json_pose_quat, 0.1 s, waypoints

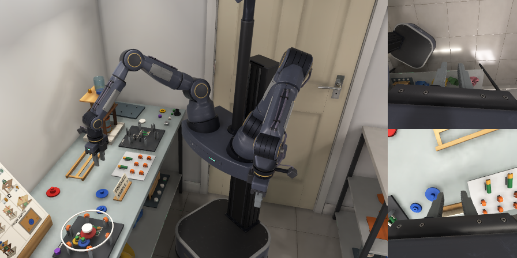R 552 -306 132, 0 -1 -100, -89 -45 1, 34. L 321 440 325, 0 0 -100, 86 50 0, 22. Base. Camera 1022 936 1165, -53 -64 -56, -77 63 2
{"right": {"position": [0.552, -0.306, 0.132], "rotation": [0.004, 0.853, -0.522, 0.001], "gripper": 0.034}, "left": {"position": [0.321, 0.440, 0.325], "rotation": [0.003, -0.498, -0.867, 0.000], "gripper": 0.022}, "base": [0.000, 0.000, 0.000]}

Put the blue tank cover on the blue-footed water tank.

{"right": {"position": [0.565, -0.284, 0.111], "rotation": [0.004, 0.835, -0.550, -0.001]}, "left": {"position": [0.320, 0.440, 0.326], "rotation": [0.005, -0.493, -0.870, -0.002]}, "base": [0.000, 0.000, -0.001]}
